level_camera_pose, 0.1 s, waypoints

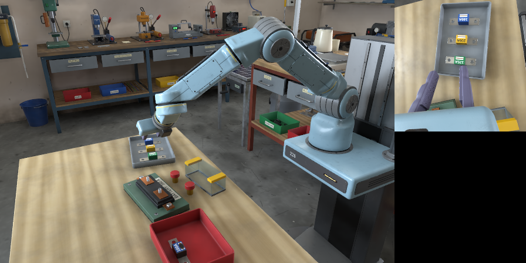R -144 434 942, -33 75 57, 87 1 49, 40. Base. Camera 1399, -1 42 91, 100 2 0
R464609486467575557587501549040 B500500500

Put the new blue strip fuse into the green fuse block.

R461611499478575562595501533039
